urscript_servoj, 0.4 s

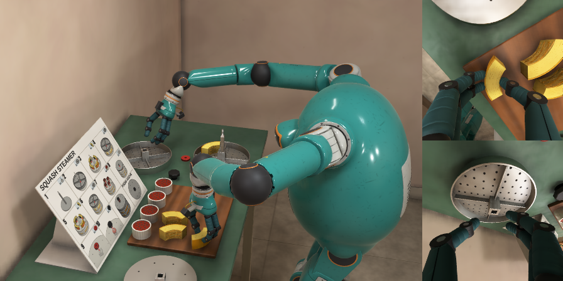R joints 83 34 -65 52 95 -56 -117, 679 -60 92, 32 47 -82, -83 56 0, 45, tips 0 -32 146, 12 31 147, -12 31 147. L joints 67 97 -76 131 -94 68 28, 314 345 52, 0 -1 -100, 92 -39 1, 22, tips 0 20 145, 12 -19 146, -12 -19 146. Torso joints 481. Base. Camera -160 1551 1097, 31 -82 -49, -93 -36 2
servoj([1.4541, 0.5970, -1.1312, 0.9100, 1.6637, -0.9764, -2.0422]) # right
rq_move(163) # right
set_thumb([0.000, -0.032, 0.146]) # right
set_index([0.012, 0.031, 0.147]) # right
set_middle([-0.012, 0.031, 0.147]) # right
servoj([1.1744, 1.6851, -1.3195, 2.2856, -1.6375, 1.1787, 0.4943]) # left
rq_move(211) # left
set_thumb([0.000, 0.020, 0.145]) # left
set_index([0.012, -0.019, 0.146]) # left
set_middle([-0.012, -0.019, 0.146]) # left
set_torso([0.481])
set_base([0.000, 0.000, 0.0000])

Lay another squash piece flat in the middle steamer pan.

servoj([1.4539, 0.5976, -1.1312, 0.9111, 1.6638, -0.9762, -2.0419]) # right
set_middle([-0.012, 0.032, 0.147]) # right
servoj([1.1904, 1.6951, -1.3052, 2.2941, -1.6132, 1.1977, 0.4929]) # left
rq_move(242) # left
set_thumb([0.000, 0.010, 0.141]) # left
set_index([0.012, -0.011, 0.144]) # left
set_middle([-0.012, -0.012, 0.144]) # left
